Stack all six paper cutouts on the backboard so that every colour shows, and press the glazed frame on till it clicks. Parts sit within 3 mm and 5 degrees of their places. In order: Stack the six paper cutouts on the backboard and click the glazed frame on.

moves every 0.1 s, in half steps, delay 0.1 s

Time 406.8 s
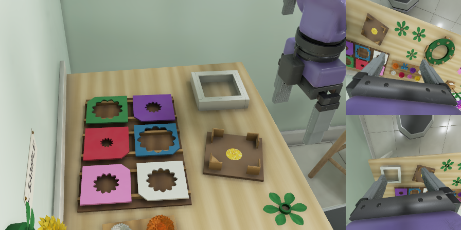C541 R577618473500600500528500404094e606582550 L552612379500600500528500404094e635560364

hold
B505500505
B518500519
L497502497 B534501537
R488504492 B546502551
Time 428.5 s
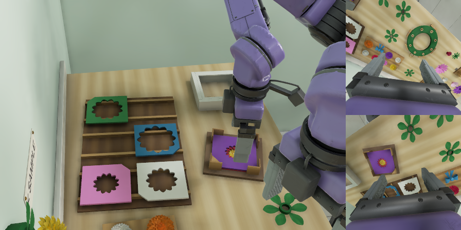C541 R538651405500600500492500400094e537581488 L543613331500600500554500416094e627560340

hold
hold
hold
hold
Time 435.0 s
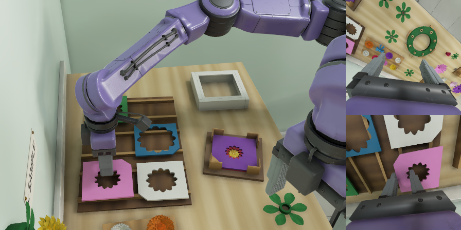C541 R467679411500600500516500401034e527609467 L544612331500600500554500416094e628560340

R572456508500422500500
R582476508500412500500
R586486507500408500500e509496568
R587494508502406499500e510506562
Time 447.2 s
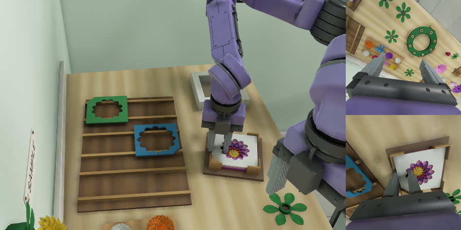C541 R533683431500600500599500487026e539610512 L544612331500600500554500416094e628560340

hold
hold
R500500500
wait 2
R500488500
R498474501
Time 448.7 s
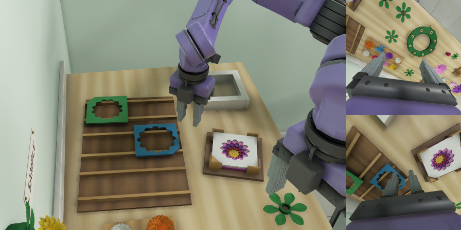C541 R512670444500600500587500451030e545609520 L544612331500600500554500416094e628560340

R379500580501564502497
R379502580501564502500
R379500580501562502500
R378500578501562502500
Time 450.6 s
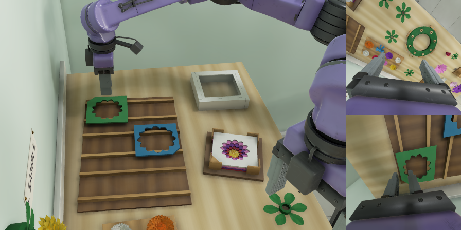C541 R459675477500600500511500401027e536609508 L544612331500600500554500416094e628560340

R501534504
R500538503
R500536503
R500528500
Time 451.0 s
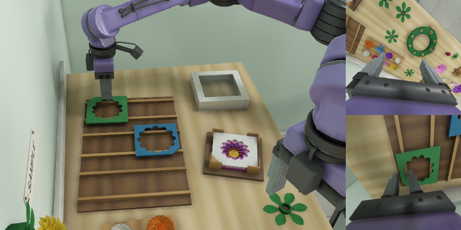C541 R459680478500600500511500401027e536610507 L544612331500600500554500416094e628560340

R500520500
R500512500e501510502
hold
hold
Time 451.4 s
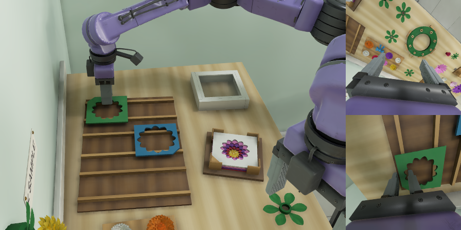C541 R459684478500600500511500401027e536611507 L544612331500600500554500416094e628560340

hold
R500500500500500500497
hold
hold
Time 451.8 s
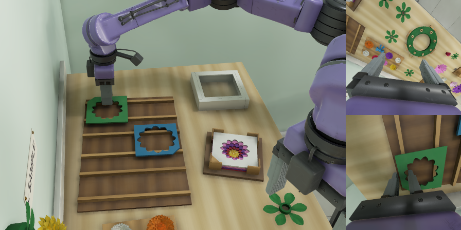C541 R459684478500600500511500401024e536612507 L544612331500600500554500416094e628560340

R500500500500500500497
hold
R500498500500500500497
hold
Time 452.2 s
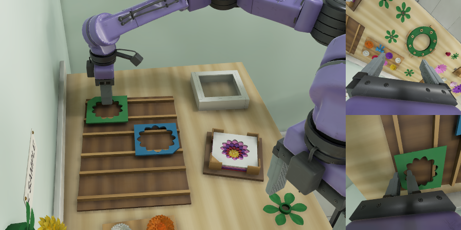C541 R459685478500600500511500401020e536612507 L544612331500600500554500416094e628560340

R500498500500500500497
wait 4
R500488500
R504474499
R515452490500494500500
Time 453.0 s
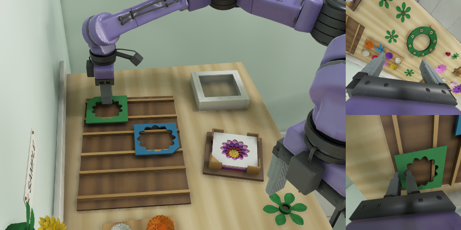C541 R459684478500600500511500401019e536612507 L544612331500600500554500416094e628560340

R535438479500484500500
R562440459500466500500
R591454440500452500500
R610474426500442500500
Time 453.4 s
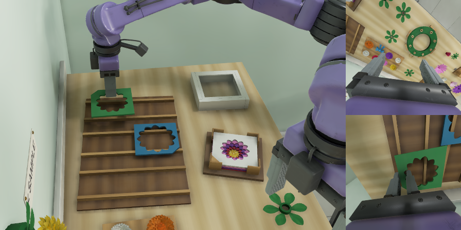C541 R464675475500600500519500402019e539609511 L544612331500600500554500416094e628560340

R619488422502438499500
R621496420500436497500
R623500419500436497500
R623500419499436498500
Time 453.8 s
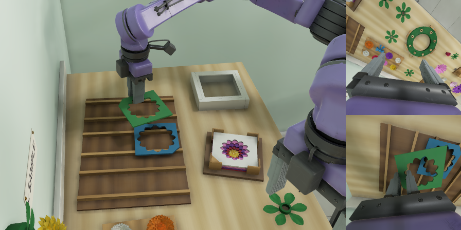C541 R483672462499600500552501414019e544610519 L544612331500600500554500416094e627561340

R623500419499436498500
R623500419499436498500e497508500
R624502421500436497500e491502489
R624504421500436497500
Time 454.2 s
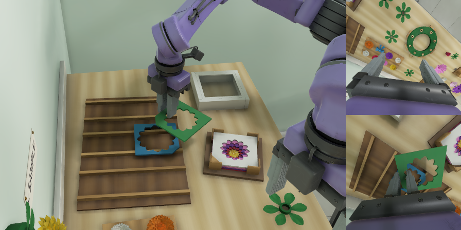C541 R503671449499600500580501440019e546610521 L544612331500600500554500416094e627560340

R621506420500436497500
R610512426499442498500
R595518439499450498500
R563526460499466498500
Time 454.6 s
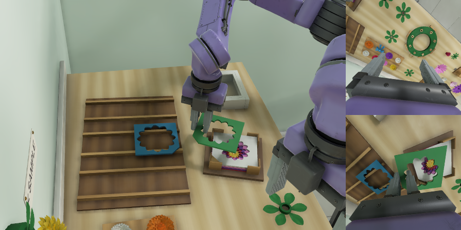C541 R523672436499600500596501472019e542609517 L544612331500600500554500416094e628561340

R535528479
R512522493
hold
hold
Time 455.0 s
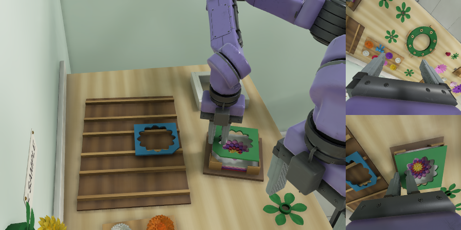C541 R532677431500600500599500487019e540608513 L544612331500600500554500416094e628561340

hold
hold
R502502499
R502504499
R503508500
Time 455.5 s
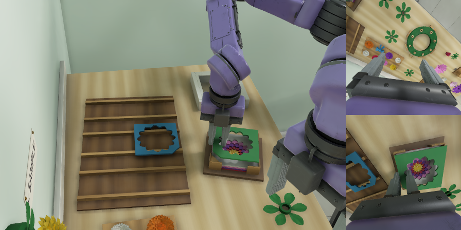C541 R532677431500600500599500487019e540608513 L544612331500600500554500416094e628561340

R501510502
R500514500
R500516500
R500518500
